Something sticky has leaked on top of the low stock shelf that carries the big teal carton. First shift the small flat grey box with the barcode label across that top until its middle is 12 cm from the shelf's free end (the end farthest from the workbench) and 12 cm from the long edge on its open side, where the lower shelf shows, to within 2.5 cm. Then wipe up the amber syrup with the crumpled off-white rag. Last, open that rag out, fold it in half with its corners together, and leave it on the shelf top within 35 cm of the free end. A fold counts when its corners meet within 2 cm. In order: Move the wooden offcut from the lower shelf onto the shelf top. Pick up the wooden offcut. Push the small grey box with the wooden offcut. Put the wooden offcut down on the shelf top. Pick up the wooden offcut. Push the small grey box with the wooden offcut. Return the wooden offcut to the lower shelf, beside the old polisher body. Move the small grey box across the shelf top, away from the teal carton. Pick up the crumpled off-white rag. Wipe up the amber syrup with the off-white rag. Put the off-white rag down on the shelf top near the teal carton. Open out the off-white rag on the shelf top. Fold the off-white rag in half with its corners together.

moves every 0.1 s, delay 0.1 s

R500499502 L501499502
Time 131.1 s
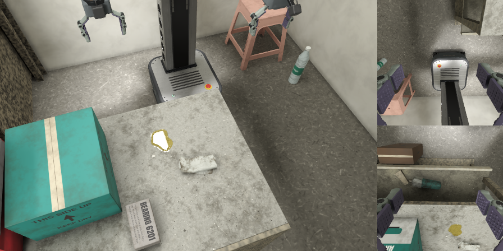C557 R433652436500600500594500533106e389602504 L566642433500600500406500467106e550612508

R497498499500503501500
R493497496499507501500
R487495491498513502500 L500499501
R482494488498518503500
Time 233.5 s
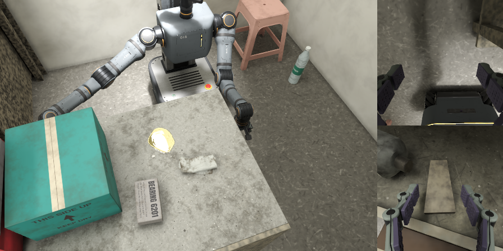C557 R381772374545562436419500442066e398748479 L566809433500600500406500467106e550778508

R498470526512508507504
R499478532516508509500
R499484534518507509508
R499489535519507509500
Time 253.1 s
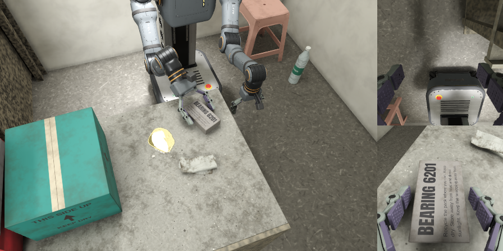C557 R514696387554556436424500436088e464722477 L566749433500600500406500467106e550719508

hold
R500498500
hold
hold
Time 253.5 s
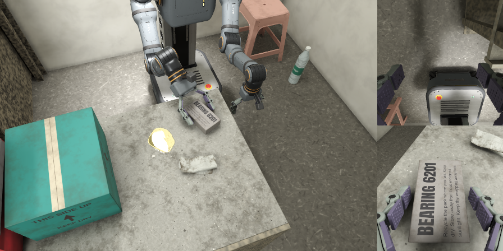C557 R514696387554556437424500436088e464722477 L566749433500600500406500467106e550719508

L500498501
R500494501e499495500 L500494501e501494499
R500486501e499487500 L500486501e501486499
R500476501e500478499 L500476501e501477499
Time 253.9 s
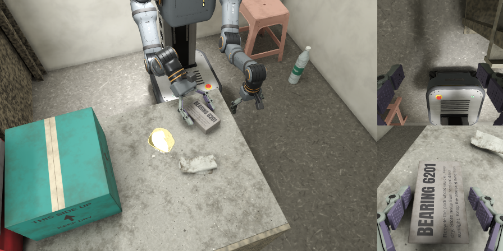C557 R514695387554556437424500436088e464722477 L566748433500600500406500467106e550718508

R500469502e500472498 L500469501e501472498
R500467502e501470497 L500467501e501471498
R500470501e500472498 L500471501e501472498
R500473501e500474499 L500474501e501474499
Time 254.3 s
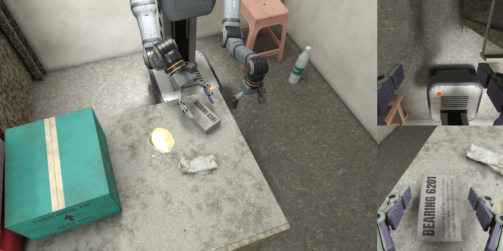C557 R514685387554556436424500436088e464713477 L566737433500600500406500467106e550710508

R500477501e499476500 L500477501e501475500
R500482501e499480502 L500482501e501478501
hold
hold
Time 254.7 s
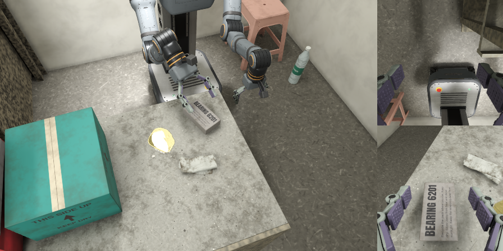C557 R514677387554556437424500436088e464704477 L566730433500600500406500467106e550701508

hold
hold
hold
hold
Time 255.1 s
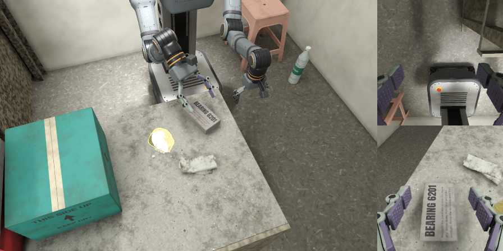C557 R514677387554556437424500436088e464703477 L566730433500600500406500467106e550700508

R500498497495495506496
R499499492490490513487
R497499485483483523500
R496500481479478530484
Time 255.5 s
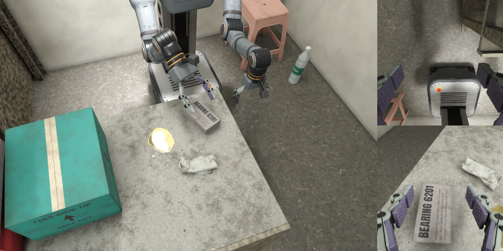C557 R513677385553556436429488430075e464703476 L566730433500600500406500467106e550700508

R496500477475473536500
R496501475474471539484
R495501474473470540500
R495502475473469540485
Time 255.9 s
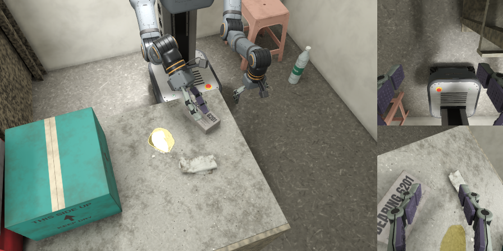C557 R512678376549559436469443424055e464698473 L566730433500600500406500467106e550700508

R495503475474468540500
R495505475475468540486
R495506474476468541500
R495507474476468541485
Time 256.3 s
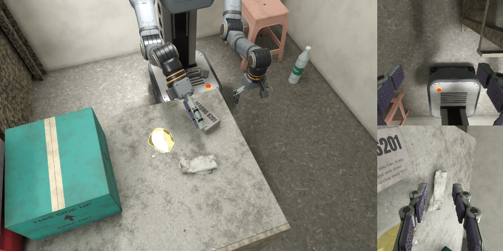C557 R510680367545562435531421446035e465691469 L566730433500600500406500467106e550700508

R495507474476467541500
R495508475477467540492
R495509475478466540500
R495510475479467540500
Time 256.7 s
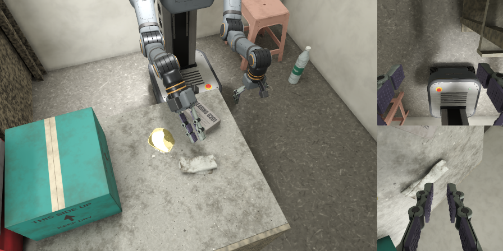C557 R509683357540564435580440491021e466684465 L566730433500600500406500467106e550700508

R496511476481468538500
R496511479483471535500
R497508484487476528500
R497506489490482521500
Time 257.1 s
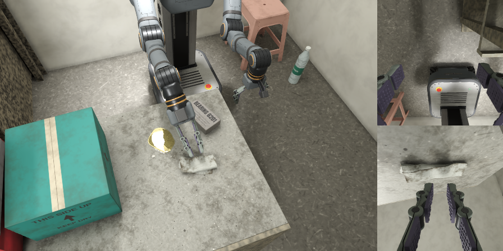C557 R507688348536566435592484535021e466674462 L566730433500600500406500467106e550700508

R499502494494490512500
hold
hold
hold
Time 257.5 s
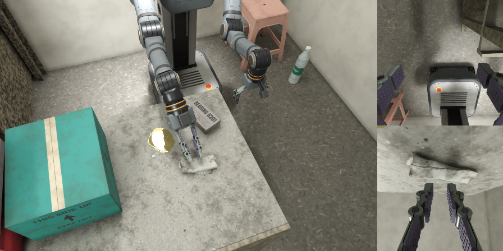C557 R507689345535567434589500546021e467668460 L566730433500600500406500467106e550700508

R500499503
hold
hold
R500503502
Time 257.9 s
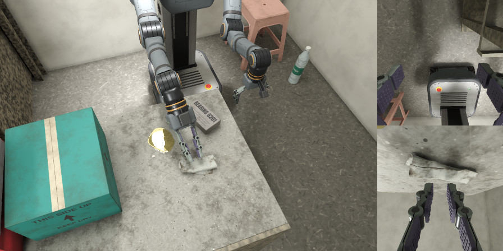C557 R507689346534567434589500546021e467669460 L566730433500600500406500467106e550700508

R499507502
R499511502
R499512502
R499512503
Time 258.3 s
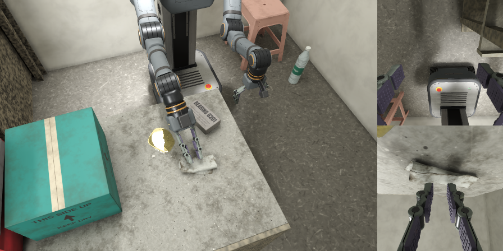C557 R507692345534567434589500546021e467670460 L566730433500600500406500467106e550700508

R499511503
R499506502
R500503502
hold
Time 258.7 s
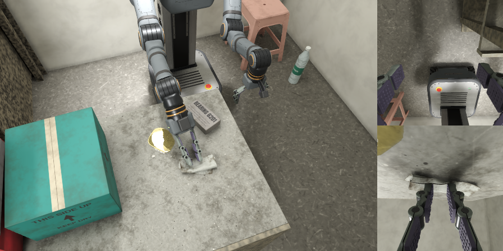C557 R507696346535567434589500546021e466672461 L566730433500600500406500467106e550700508

hold
hold
hold
R500500503
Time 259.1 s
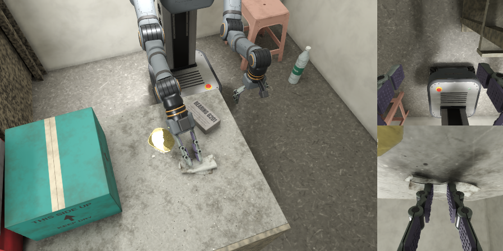C557 R507696346534567434589500546021e466672461 L566730433500600500406500467106e550700508

hold
hold
hold
hold
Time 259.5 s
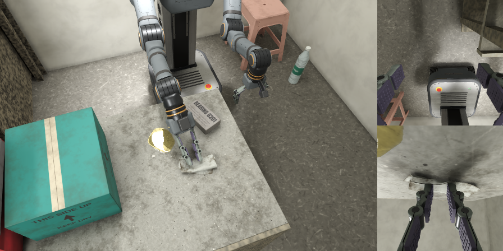C557 R507696346534567434589500546021e466673461 L566730433500600500406500467106e550700508

hold
hold
R500500502500501501500
hold
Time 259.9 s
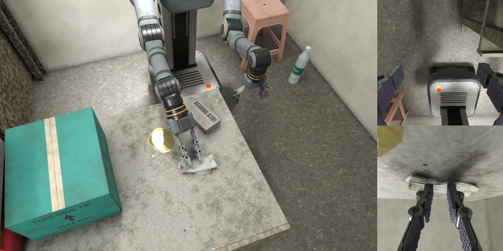C557 R507696346534567434589500546021e466673461 L566730433500600500406500467106e550700508

hold
R500500503
R500500504
R500500505501501500500
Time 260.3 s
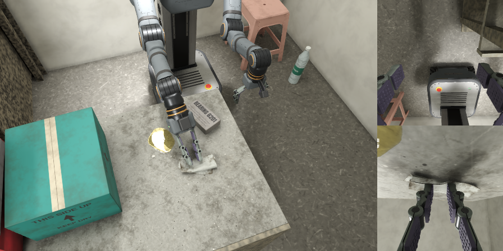C557 R507696346533567434589501545021e467673461 L566730433500600500406500467106e550700508

R499500507502501501500
R499500508503502501500
R499500510504502502500
R499500510504503502500
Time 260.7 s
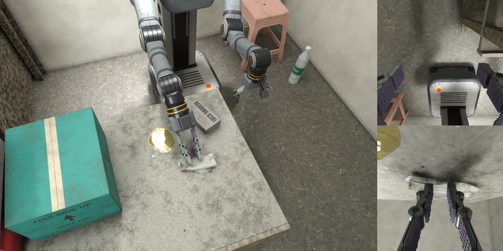C557 R507696348532568434590500544021e467675462 L566730433500600500406500467106e550700508

R499500510504503502500
R499500510504504502500
R499500510504505502500
R500500510504507502500
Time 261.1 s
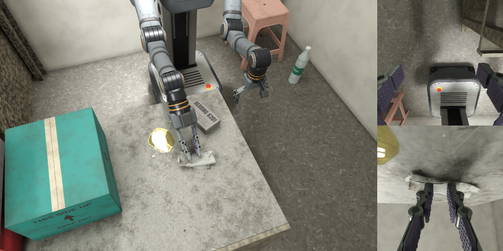C557 R506696351528572436591500540021e468676463 L566730433500600500406500467106e550700508

R500500510505508502500
R500500510505508501500
R500500509504507501500
R500500508503506501500
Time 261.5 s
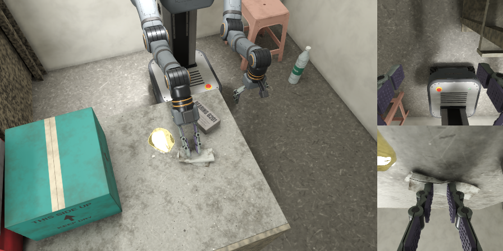C557 R506696354521576438595500532021e470676463 L566730433500600500406500467106e550700508

hold
hold
hold
hold
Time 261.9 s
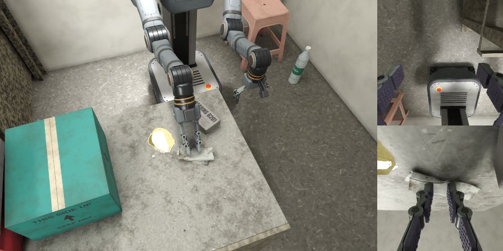C557 R506696355518577439596500528021e471677464 L566730433500600500406500467106e550700508

hold
hold
hold
hold
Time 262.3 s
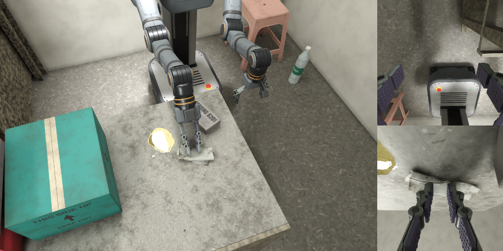C557 R506696355518577439596500528021e471677464 L566730433500600500406500467106e550700508

hold
hold
hold
R500501502500502500500
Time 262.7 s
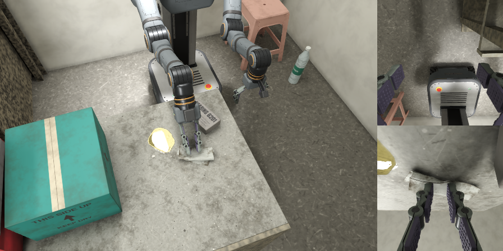C557 R506696355518577439596500528021e471677464 L566730433500600500406500467106e550700508

R501501503500504500500
R502500504500508500500
R502500505500511500500
R503501506500514500500
